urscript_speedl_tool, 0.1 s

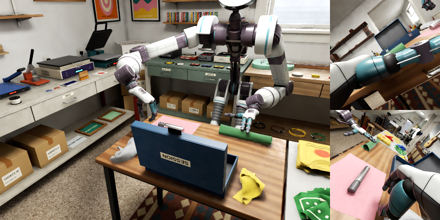R -109 538 1091, 0 100 0, 84 0 -55, 44, tips 21 26 153, 30 90 155, 6 90 154. L 449 686 1115, -19 87 -46, 36 50 79, 119, tips 154 -2 40, 34 -178 119, 6 -188 128. Base. Camera 1456, -1 42 91, 100 2 0

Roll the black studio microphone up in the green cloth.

speedl(in_tool([0.000, 0.000, 0.000, 0.00, 0.00, 0.00]), a=5) # right
rq_move(160) # right
set_thumb([0.000, 0.000, 0.000]) # right
set_index([0.000, 0.000, 0.000]) # right
set_middle([0.000, 0.000, 0.000]) # right
speedl(in_tool([-0.001, 0.007, -0.004, 0.00, 0.00, 0.00]), a=5) # left
rq_move(0) # left
set_thumb([0.000, 0.000, 0.000]) # left
set_index([0.019, -0.011, -0.016]) # left
set_middle([0.000, 0.000, 0.000]) # left
set_base([0.000, 0.000, 0.00])
